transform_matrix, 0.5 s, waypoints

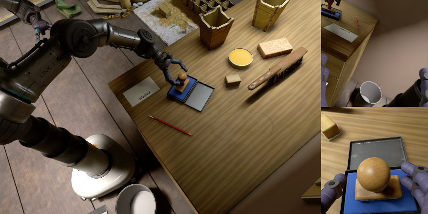R 438 -358 76, 5 -82 -58, -100 -4 -3, 52, tips 0 -33 96, 8 30 97, -8 30 97. L 301 105 155, -19 -96 -19, -94 12 33, 83, tips 0 50 96, 8 -49 97, -8 -49 97. Camera 105 -571 628, 32 33 -89, 57 -82 -10
right matrix: -0.001 -0.999 0.054 0.438 -0.578 -0.043 -0.815 -0.358 0.816 -0.033 -0.577 0.076; gripper: 0.052; thumb: 0.000 -0.033 0.096; index: 0.008 0.030 0.097; middle: -0.008 0.030 0.097
left matrix: 0.298 -0.935 -0.191 0.301 -0.240 0.121 -0.963 0.105 0.924 0.333 -0.188 0.155; gripper: 0.083; thumb: 0.000 0.050 0.096; index: 0.008 -0.049 0.097; middle: -0.008 -0.049 0.097

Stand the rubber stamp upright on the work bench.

right matrix: 0.092 -0.985 0.147 0.439 -0.595 -0.173 -0.785 -0.358 0.798 -0.015 -0.602 0.077; gripper: 0.046; thumb: 0.000 -0.028 0.096; index: 0.008 0.029 0.097; middle: -0.008 0.028 0.097
left matrix: 0.298 -0.935 -0.191 0.301 -0.240 0.120 -0.963 0.105 0.924 0.333 -0.189 0.155
